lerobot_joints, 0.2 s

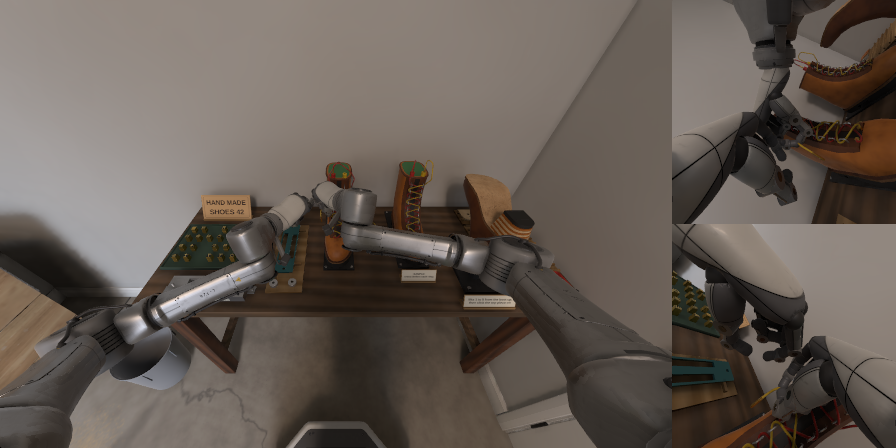R joints 58 32 -67 103 9 -55 52, 715 42 165, 49 7 -87, 67 61 43, 0, tips 18 44 123, 20 57 125, 7 49 67, -11 46 60. L joints 33 43 -50 116 -11 -42 39, 680 99 172, 72 -7 -69, -50 63 -59, 5, tips 17 -36 122, 18 -67 124, 7 -47 80, -11 -44 71. Torso joints 672. Base. Head 0 42. Camera 139 1 618, 74 0 -67, 0 -100 0
{"right_j1.pos": 58.0, "right_j2.pos": 32.2, "right_j3.pos": -66.7, "right_j4.pos": 103.3, "right_j5.pos": 9.1, "right_j6.pos": -55.4, "right_j7.pos": 51.6, "right_grip.pos": 0, "right_thumb_x.pos": 18.5, "right_thumb_y.pos": 43.9, "right_thumb_z.pos": 123.1, "right_index_x.pos": 20.1, "right_index_y.pos": 57.0, "right_index_z.pos": 124.9, "right_middle_x.pos": 7.2, "right_middle_y.pos": 48.7, "right_middle_z.pos": 67.4, "right_ring_x.pos": -11.0, "right_ring_y.pos": 46.3, "right_ring_z.pos": 60.0, "left_j1.pos": 32.9, "left_j2.pos": 42.5, "left_j3.pos": -49.8, "left_j4.pos": 115.9, "left_j5.pos": -10.6, "left_j6.pos": -42.1, "left_j7.pos": 39.4, "left_grip.pos": 5, "left_thumb_x.pos": 17.2, "left_thumb_y.pos": -35.6, "left_thumb_z.pos": 122.1, "left_index_x.pos": 18.5, "left_index_y.pos": -66.7, "left_index_z.pos": 123.5, "left_middle_x.pos": 6.9, "left_middle_y.pos": -47.1, "left_middle_z.pos": 80.0, "left_ring_x.pos": -10.7, "left_ring_y.pos": -43.7, "left_ring_z.pos": 70.8, "t1.pos": 672.5, "forward.pos": 0.0, "left.pos": 0.0, "turn_left.pos": 0.0, "pan.pos": 0.0, "tilt.pos": 41.9}

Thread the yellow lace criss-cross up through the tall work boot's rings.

{"right_j1.pos": 67.8, "right_j2.pos": 36.4, "right_j3.pos": -71.6, "right_j4.pos": 101.9, "right_j5.pos": 32.8, "right_j6.pos": -49.5, "right_j7.pos": 37.9, "right_grip.pos": 0, "right_thumb_x.pos": 19.2, "right_thumb_y.pos": 51.6, "right_thumb_z.pos": 120.0, "right_index_x.pos": 21.2, "right_index_y.pos": 48.6, "right_index_z.pos": 120.6, "right_middle_x.pos": 7.2, "right_middle_y.pos": 47.9, "right_middle_z.pos": 68.0, "right_ring_x.pos": -10.9, "right_ring_y.pos": 45.4, "right_ring_z.pos": 60.5, "left_j1.pos": 38.7, "left_j2.pos": 47.3, "left_j3.pos": -57.1, "left_j4.pos": 116.7, "left_j5.pos": -7.9, "left_j6.pos": -40.0, "left_j7.pos": 31.8, "left_grip.pos": 5, "left_thumb_x.pos": 17.5, "left_thumb_y.pos": -35.5, "left_thumb_z.pos": 122.1, "left_index_x.pos": 18.2, "left_index_y.pos": -66.6, "left_index_z.pos": 123.3, "left_middle_x.pos": 6.9, "left_middle_y.pos": -47.2, "left_middle_z.pos": 80.3, "left_ring_x.pos": -10.7, "left_ring_y.pos": -43.9, "left_ring_z.pos": 70.5, "t1.pos": 672.9, "forward.pos": -0.1, "left.pos": 0.0, "turn_left.pos": 0.0, "pan.pos": 0.0, "tilt.pos": 41.9}
